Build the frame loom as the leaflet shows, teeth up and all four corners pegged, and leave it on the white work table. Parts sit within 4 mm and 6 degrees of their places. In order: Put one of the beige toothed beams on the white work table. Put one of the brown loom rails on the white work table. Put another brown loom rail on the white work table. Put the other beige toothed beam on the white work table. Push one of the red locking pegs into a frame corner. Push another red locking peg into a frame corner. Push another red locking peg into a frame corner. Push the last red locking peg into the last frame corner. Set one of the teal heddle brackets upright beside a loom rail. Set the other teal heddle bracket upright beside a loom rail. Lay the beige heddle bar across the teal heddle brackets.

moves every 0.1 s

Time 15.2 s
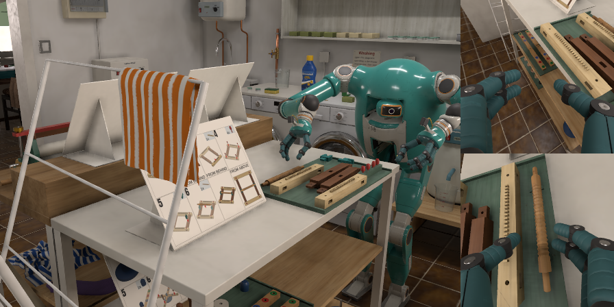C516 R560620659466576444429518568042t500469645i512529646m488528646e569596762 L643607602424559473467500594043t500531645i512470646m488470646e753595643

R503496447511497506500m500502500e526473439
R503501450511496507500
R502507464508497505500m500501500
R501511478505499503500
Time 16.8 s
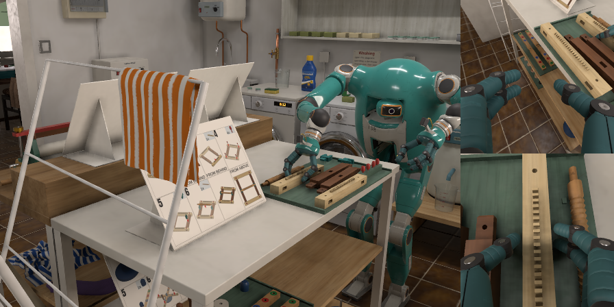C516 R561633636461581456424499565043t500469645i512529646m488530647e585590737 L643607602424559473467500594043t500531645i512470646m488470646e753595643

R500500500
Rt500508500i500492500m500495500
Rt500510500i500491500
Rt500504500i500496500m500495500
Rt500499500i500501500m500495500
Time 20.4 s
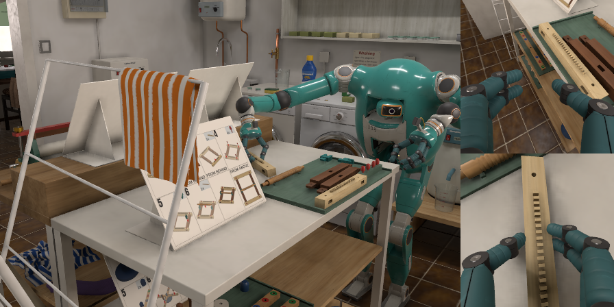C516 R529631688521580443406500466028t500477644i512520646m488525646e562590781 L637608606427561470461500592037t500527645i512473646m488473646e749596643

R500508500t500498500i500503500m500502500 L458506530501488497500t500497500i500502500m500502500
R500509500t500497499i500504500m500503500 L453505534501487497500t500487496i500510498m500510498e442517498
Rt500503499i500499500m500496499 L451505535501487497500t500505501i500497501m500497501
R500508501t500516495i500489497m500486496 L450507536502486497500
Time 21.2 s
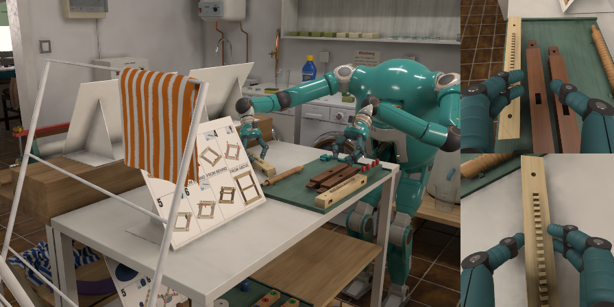C516 R529632688520579442406500466028t500477644i512521645m488523646e562590781 L598615636448568449430500571034t500526645i512475646m488475646e698601647

L465516524501490499500e459475508
L478519515501494499500e475483505
L489519507501497499500e489491502
L496511502e497496500
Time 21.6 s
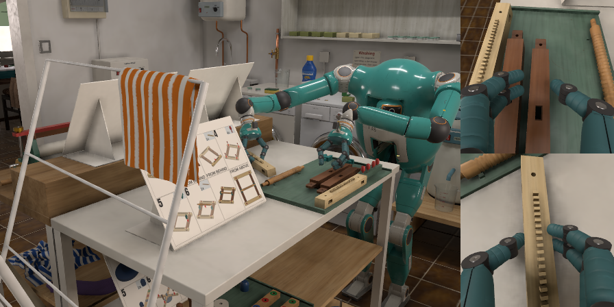C516 R528632688520579442406500466028t500477644i512521645m488523646e562590781 L590622642454570445424501565034t500526645i512475646m488475646e686593650

R501508501502499499500 Le500499499
hold
hold
hold
hold
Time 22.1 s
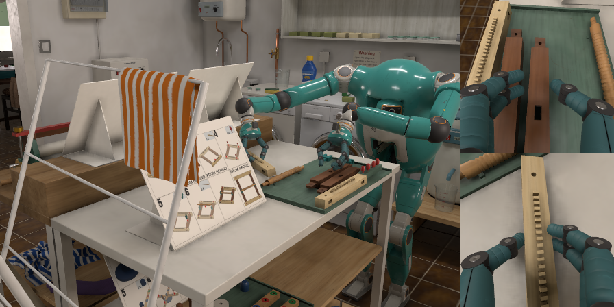C516 R528632688521579442406500466028t500477644i512521645m488523646e562591780 L590623642454570446424500565034t500526645i512475646m488475646e686593649

R501503502t500515495i500487497m500488497 L497506501501500501500e500496499
R501499502t500499500i500499500m500499500 L496511503e499494498
R501498501501500499500t500498500i500501500m500501500 L497511502e500497499
Rt500497500i500503500m500502500 L499509501e500501501
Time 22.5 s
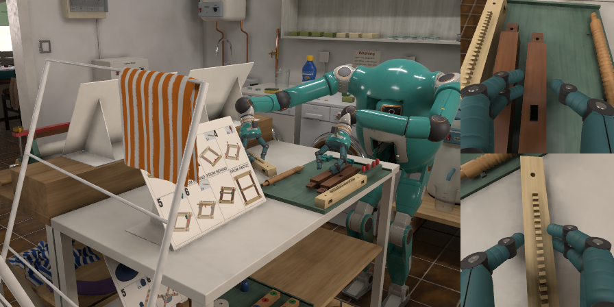C516 R529631688521580443406501466031t500475644i512521645m488525647e562590781 L588626643453570446424499565034t500526645i512475646m488475646e686591649

Rt500497500i500505500m500503499 L498505502e498498501
Rt500495500i500507500m500505499 L496503504e496495501
R500501500t500495501i500507501m500504500 L494501505e494493501
L494500505e494493501
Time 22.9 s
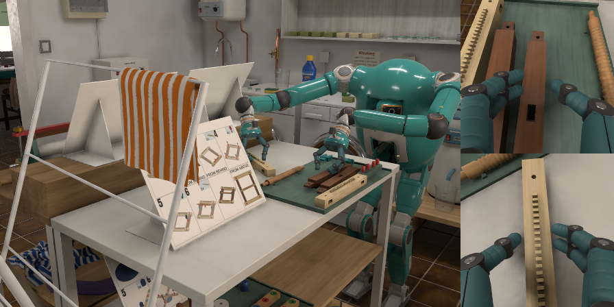C516 R529631688521580443406501466042t500470645i512528646m488530646e562590781 L587627645453570446424499565035t500526645i512475646m488473647e684590649

Ri500504501 L494501505
Rm500501500 L495501505
R500503500t500499500 L495500505m500502500
R500506500 L495500505
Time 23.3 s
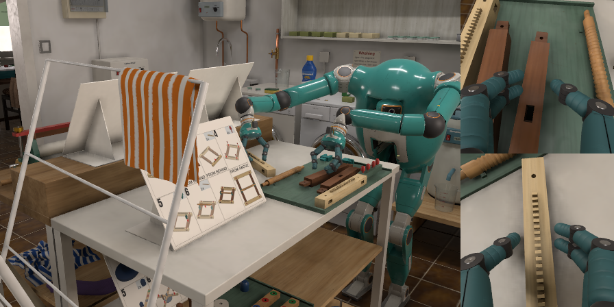C516 R529632688521580444406501466045t500468645i512530646m488531646e562590781 L585627647453570446424499565035t500526645i512475646m488473647e682589651

R500508500 L496498503m500503500
R500507500 L498495501
L500495500
Lm500499500
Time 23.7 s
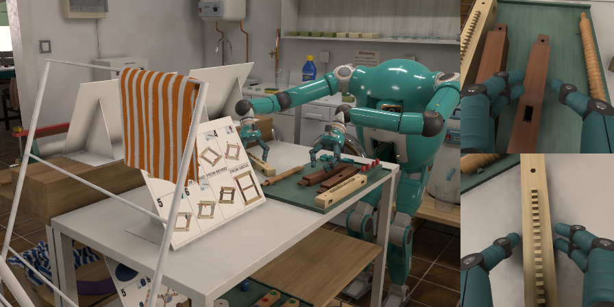C516 R529634688521580443406501466046t500468645i512531646m488531646e562591780 L584626647453570446424499565034t500526645i512475646m488476647e681588651

Lm500499500
hold
Rt500504500i500496500m500496500 L500501499500501500500t500504501i500496500m500496500
Rt500511500i500489500m500489500 L501502500500505500500
Rt500508498i500494499m500494499 L503503501500509500500
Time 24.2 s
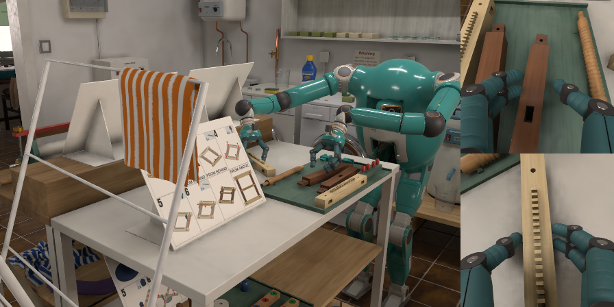C516 R529634688521580443406501466034t500474645i512525646m488525647e562591780 L584626647451570449427499569041t500529646i512472646m488472647e682588650

Rt500502500i500498500m500498500 L504503500500509500500
Rt500507498i500495499m500494499 L502503500501508500500
Rt500519494i500485496m500485496 L500505501501505500500
Rt500530487i500476492m500476492 L499508501
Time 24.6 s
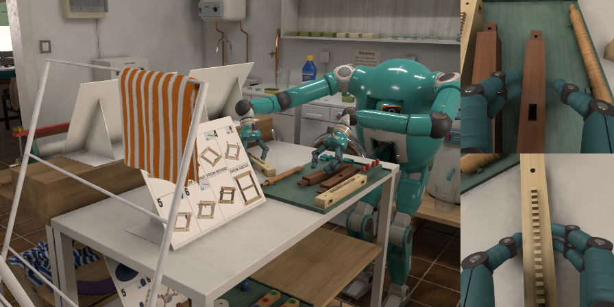C516 R529634688521580444406501466031t500476645i512523646m488524646e562591780 L585628648446570454434498575042t500530646i512471646m488471647e686588648

Rt500531485i500476490m500475490 L500510501
Rt500531485i500475490m500475490 L500510500
L500510500
Ri500475491 L500510500
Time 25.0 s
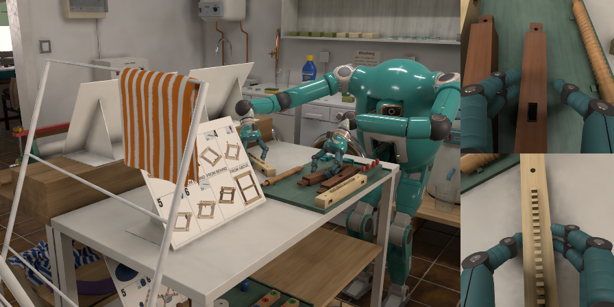C516 R529634688521580444406501466029t500477645i512523646m488524646e562591780 L585632648446570454434498575042t500530646i512471646m488471647e686590648

L500507501
hold
hold
L500500500t500495500i500504500m500505500
Lt500494500i500510500
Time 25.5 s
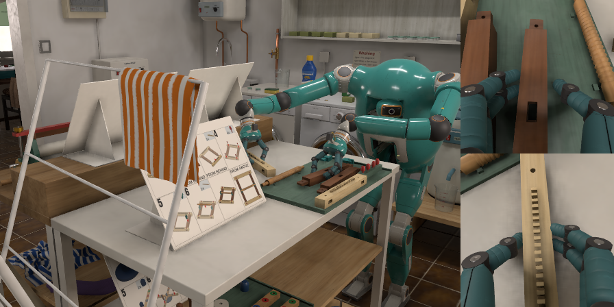C516 R529634688521580443406501466029t500477645i512523646m488524646e562591780 L585633648446570454434498575041t500529646i512471646m488471647e686591649

Lt500494500i500510500m500500499
Lt500494500i500505500m500498500
Lt500493498i500503499m500505499
Lt500481492i500513495m500516496
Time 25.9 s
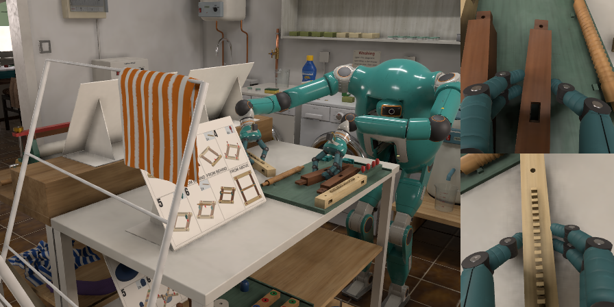C516 R529634688521580443406501466029t500477645i512523646m488524646e562591780 L585633648446570454434498575032t500524646i512476647m488473646e686591649

Lt500471486i500523491m500525492
Lt500470484i500526489m500525491
Lt500470485i500527490m500525491
hold
Li500527489
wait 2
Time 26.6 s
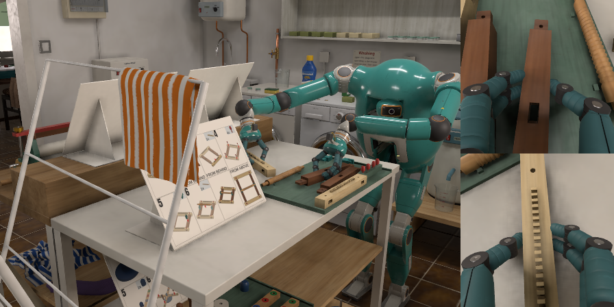C516 R529634688521580443406501466029t500477645i512523646m488524646e562591780 L585633648446570454434498575027t500521645i512477646m488476646e686591649

L500489500
L500479500
L500476500
L500481500
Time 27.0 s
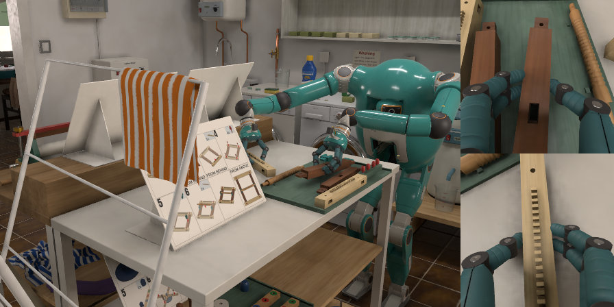C516 R529634688521580443406501466029t500477645i512523646m488524646e562591780 L585627648446570454434498575027t500521645i512477646m488476646e686588648

L501488500
hold
L500499500
hold
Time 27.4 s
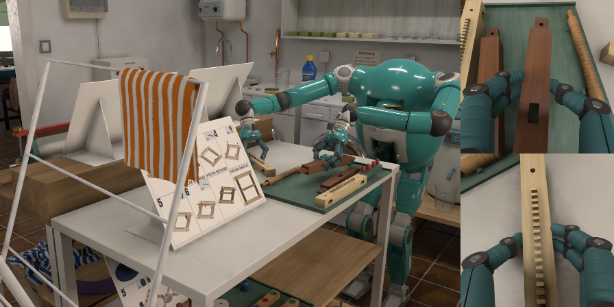C516 R529634688521580443406501466029t500477645i512523646m488524646e562591780 L585624648446570454434498575027t500521645i512477646m488476646e686586647

L500500503
L499499514500502499500
L498498528500505499500
L497497544501508499500
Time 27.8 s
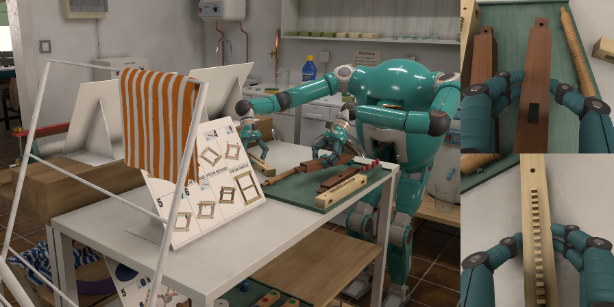C516 R529634688521580443406501466029t500477645i512523646m488524646e562591780 L584623654445571456437499577027t500521645i512477646m488476646e684586648

L497497555501510499500
L496496561501511499500
L495496563501511499500
L494497563501510499500
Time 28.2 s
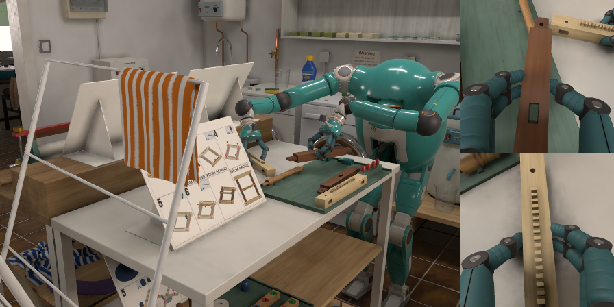C516 R529634688521580443406501466029t500477645i512523646m488524646e562591780 L583622679439572466450498586027t500521645i512477646m488476646e677587653

L492499563500509499500
L489501562500508499500
L486503562501506499500
L483505561
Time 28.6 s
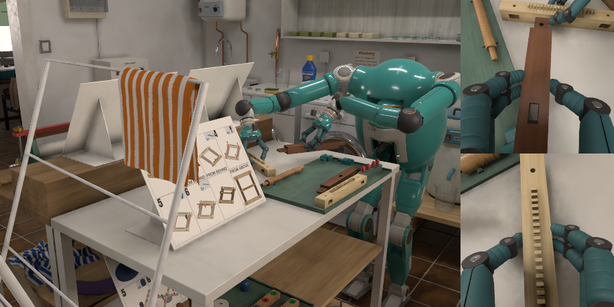C516 R529634688521580444406501466029t500477645i512523646m488524646e562591780 L579622706437573474460498592027t500521645i512477646m488476646e665588666

L479507558500501500500e467492545
L473510550e470487545
L468511539e475483543
L466513527e481487540
